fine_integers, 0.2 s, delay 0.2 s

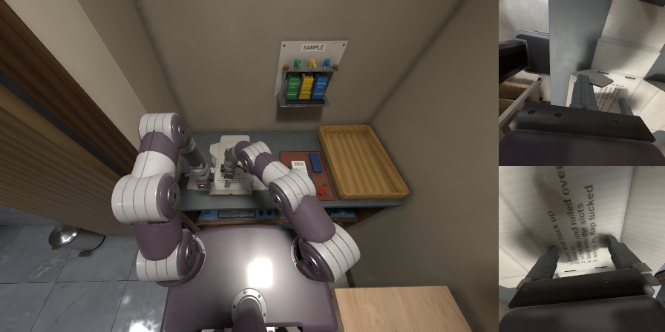R 490 113 868, 1 21 -98, -100 1 0, 93. L 398 200 937, -1 0 -100, 100 -1 -1, 0. Base. Camera 10 -1 1707, 55 -1 -83, -2 -100 0
48976,11318,86753,-20985,21155,2199,9296,39844,20014,93709,-22282,-22027,153,0,0,0,0

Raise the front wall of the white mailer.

48727,11222,86061,-21007,21134,2143,9400,43745,20055,92533,-22273,-22019,-12,0,8,1,0
